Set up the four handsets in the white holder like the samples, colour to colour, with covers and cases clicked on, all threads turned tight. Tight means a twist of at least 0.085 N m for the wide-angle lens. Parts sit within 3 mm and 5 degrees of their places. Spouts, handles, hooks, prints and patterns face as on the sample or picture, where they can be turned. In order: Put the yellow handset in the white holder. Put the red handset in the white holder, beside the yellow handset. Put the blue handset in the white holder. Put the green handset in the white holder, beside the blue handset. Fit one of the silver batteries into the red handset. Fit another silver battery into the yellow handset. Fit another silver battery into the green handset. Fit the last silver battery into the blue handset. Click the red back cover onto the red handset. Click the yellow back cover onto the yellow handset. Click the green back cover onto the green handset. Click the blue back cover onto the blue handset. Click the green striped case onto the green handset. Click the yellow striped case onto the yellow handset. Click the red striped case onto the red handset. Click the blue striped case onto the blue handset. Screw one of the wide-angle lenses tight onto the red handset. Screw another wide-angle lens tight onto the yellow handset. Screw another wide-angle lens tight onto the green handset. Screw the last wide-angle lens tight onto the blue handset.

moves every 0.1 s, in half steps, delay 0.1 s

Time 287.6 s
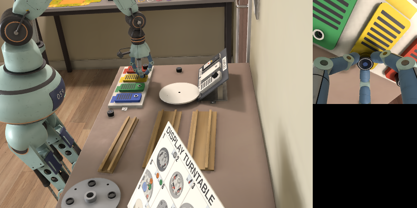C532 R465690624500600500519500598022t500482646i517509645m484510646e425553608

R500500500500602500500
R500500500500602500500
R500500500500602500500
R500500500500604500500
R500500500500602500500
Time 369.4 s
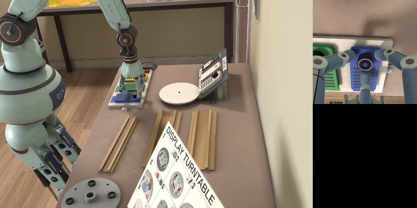C532 R460691582500600500444500417038t500473647i524513646m477514646e425550584

R500474500i500501500
R502470500
R500480500
hold
hold
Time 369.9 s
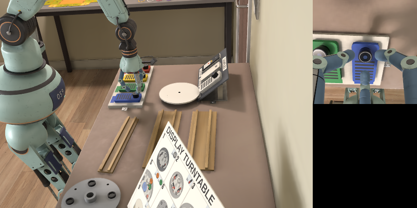C532 R461685582500600500444500417039t500473647i523514646m477514647e421545584

hold
R502484502t500488500i510506500m489506500
R502466506t500484500i514508500m486508500
R502444510
R504428512m494503500
R505418514
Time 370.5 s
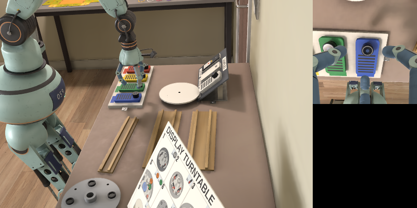C532 R461676584500600500444500417068t500458647i536521647m464521647e416541585

R505412516
R507412520
R509420526
R514452547
R522484565
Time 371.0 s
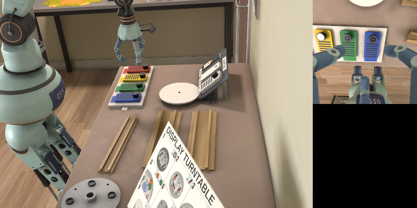C532 R463654590501600500443500418070t500457647i537522647m463521647e401531588

R520500559
R515500541
R505500520
hold
hold
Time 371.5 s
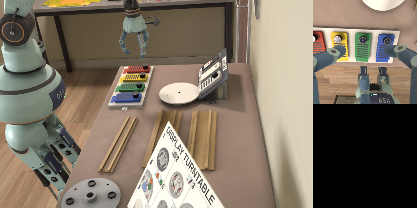C532 R466653601500600500443500418070t500457647i537522647m463521647e403532593

hold
hold
hold
hold
hold
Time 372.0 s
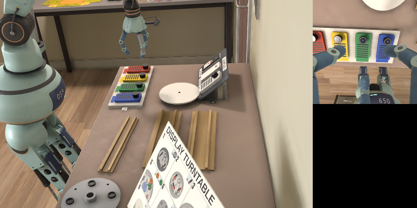C532 R466653601500600500443500418070t500457647i537522647m463521647e403532593

hold
hold
hold
hold
hold
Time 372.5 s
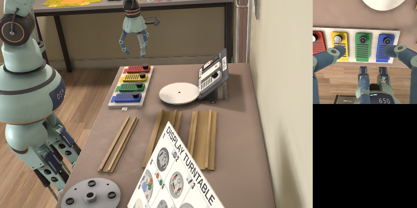C532 R466653601500600500443500418070t500457647i537522647m463521647e403532593

done
